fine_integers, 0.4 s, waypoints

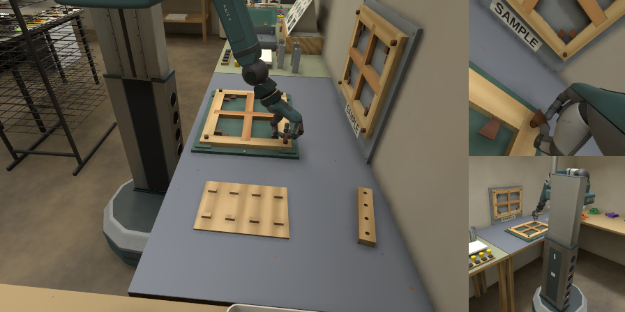R 186 625 850, 8 -1 -100, 10 99 0, 3, tips 18 33 107, 18 58 108, 6 45 63. Base. Camera 952 599 1366, -78 -14 -62, -19 98 1
18563,62503,85026,1554,30525,-81,314,1771,3312,10669,1833,5794,10783,632,4459,6310,0,0,0

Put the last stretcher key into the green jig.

18565,62451,84259,1540,30538,-74,0,1794,3902,10374,1930,5220,10482,634,4466,6309,0,0,2
